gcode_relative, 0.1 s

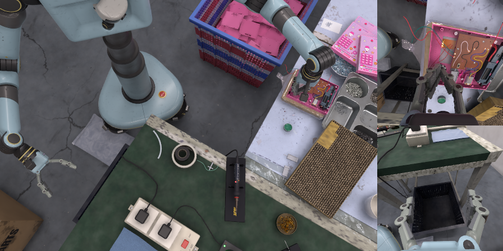R 544 -307 734, 68 54 -50, 60 -80 -3, 104. L 427 640 797, 1 3 -100, 58 82 3, 0. Camera 789 122 1848, -30 7 -95, 24 97 -1

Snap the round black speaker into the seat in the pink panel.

T2 G91 G1 X-0.2 Y0.6 Z0.0 A0.0 B0.0 C2.0 S0.0
